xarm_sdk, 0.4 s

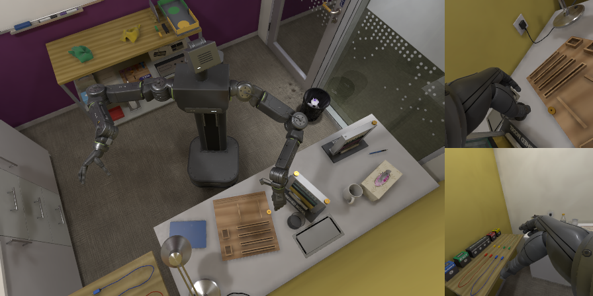R 562 -402 1296, 80 28 -53, 47 -84 26, 81, tips 13 -10 103, 18 89 104, 3 90 105, -11 90 102, -24 88 86. L 565 382 962, -1 0 -100, -99 -17 1, 21, tips 13 -16 105, 12 -62 105, 5 -37 63, -9 -34 56, -18 -33 50. Base. Camera 887 152 2291, -43 -4 -90, -4 100 -2
right.set_servo_cartesian([562.2, -402.1, 1296.2, 153.4, -53.7, 51.2])
right.set_gripper_position(850)
right.move_thumb(12.6, -10.4, 103.3)
right.move_index(17.7, 89.0, 104.3)
right.move_middle(3.3, 89.6, 105.3)
right.move_ring(-10.5, 89.9, 102.2)
right.move_little(-23.6, 87.9, 85.7)
left.set_servo_cartesian([565.4, 381.6, 962.3, 179.5, 0.0, -80.5])
left.set_gripper_position(220)
left.move_thumb(12.7, -16.0, 104.8)
left.move_index(12.3, -62.3, 104.9)
left.move_middle(5.2, -36.7, 62.6)
left.move_ring(-8.6, -33.9, 56.1)
left.move_little(-18.2, -32.6, 50.5)
base.move(0.0, 0.0, 0.0)

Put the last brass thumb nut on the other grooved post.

left.set_servo_cartesian([564.6, 381.5, 870.4, 179.6, 0.1, -80.5])
left.set_gripper_position(217)
left.move_thumb(12.2, -16.1, 104.0)
left.move_index(12.1, -62.4, 104.9)
left.move_middle(5.2, -36.7, 62.7)
left.move_little(-17.8, -32.6, 50.7)
base.move(-0.1, 0.1, 0.0)
